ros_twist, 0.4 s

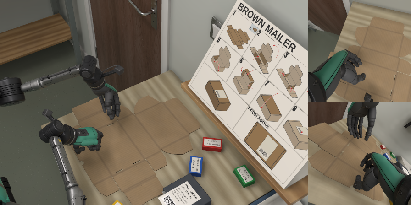R 456 2 842, 5 0 -100, 100 0 5, 18, tips 16 23 106, 17 70 107, 6 44 75, -10 40 66, -21 39 60. L 585 58 889, -17 -60 -78, -63 -54 55, 30, tips 15 -25 124, 21 -69 125, 4 -70 126, -12 -70 122, -28 -72 109. Base. Camera 191 -887 2083, 34 57 -74, 85 -52 -1

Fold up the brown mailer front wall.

right_twist: {linear: {x: -0.064, y: 0.027, z: -0.038}, angular: {x: -0.01, y: -0.02, z: 0.01}}
right_gripper: {position: 0.019}
right_thumb: {thumb_x: 0.000, thumb_y: 0.000, thumb_z: 0.000}
right_index: {index_x: 0.000, index_y: 0.000, index_z: 0.000}
right_middle: {middle_x: 0.000, middle_y: 0.000, middle_z: 0.000}
right_ring: {ring_x: 0.000, ring_y: 0.000, ring_z: 0.000}
right_little: {little_x: 0.000, little_y: 0.000, little_z: 0.000}
left_twist: {linear: {x: 0.145, y: -0.095, z: -0.048}, angular: {x: -0.21, y: 0.18, z: 0.32}}
left_gripper: {position: 0.030}
left_thumb: {thumb_x: 0.000, thumb_y: 0.000, thumb_z: 0.000}
left_index: {index_x: 0.000, index_y: 0.000, index_z: 0.000}
left_middle: {middle_x: 0.000, middle_y: 0.000, middle_z: 0.000}
left_ring: {ring_x: 0.000, ring_y: 0.000, ring_z: 0.000}
left_little: {little_x: 0.000, little_y: 0.000, little_z: 0.000}
cmd_vel: {linear: {x: 0.000, y: 0.000}, angular: {z: 0.000}}
